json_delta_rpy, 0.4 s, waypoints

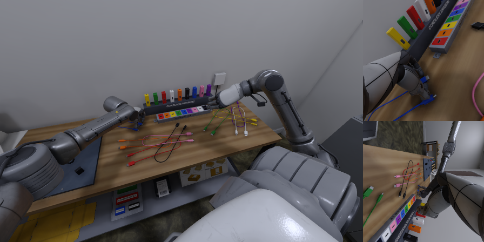R 415 -500 185, 74 -4 -67, 6 100 0, 15, tips 15 29 134, 16 72 135, 7 47 80, -11 44 72. L 714 -243 4, 0 0 -100, -55 83 0, 13, tips 16 -29 122, 18 -71 123, 7 -47 80, -11 -44 71. Base. Head -40 42. Camera 117 -58 554, 56 -48 -67, -65 -76 0

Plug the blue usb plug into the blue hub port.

{"right": {"position": {"x": 0.6, "y": -0.3, "z": -0.4}, "thumb": {"thumb_x": 0.3, "thumb_y": -0.2, "thumb_z": 0.1}, "index": {"index_x": 0.1, "index_y": 0.8, "index_z": 0.1}, "middle": {"middle_x": -0.1, "middle_y": 0.6, "middle_z": 0.0}, "ring": {"ring_x": 0.0, "ring_y": -0.7, "ring_z": 0.0}}, "left": {"position": {"x": 0.1, "y": 0.4, "z": -2.5}, "grip": 0.06, "thumb": {"thumb_x": 1.0, "thumb_y": -5.2, "thumb_z": 0.0}, "index": {"index_x": 0.0, "index_y": 4.1, "index_z": 0.9}, "middle": {"middle_x": 0.0, "middle_y": 0.0, "middle_z": 0.1}, "ring": {"ring_x": 0.0, "ring_y": -0.1, "ring_z": 0.4}}}
